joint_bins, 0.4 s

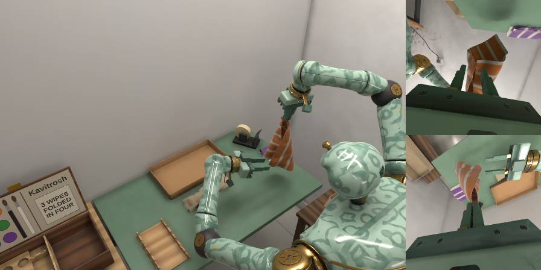R joints 153 29 -102 88 159 -118 112, 522 -139 366, 25 1 -97, 24 97 7, 2. L joints 75 20 -50 83 145 -85 -36, 522 -46 177, -32 -91 -27, 94 -33 0, 34. Torso joints 198. Base. Camera -110 647 1087, 65 -42 -64, -57 -82 -4

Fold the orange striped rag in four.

128 128 128 128 128 128 128 0 128 128 128 128 128 128 128 80 128 128 128 128
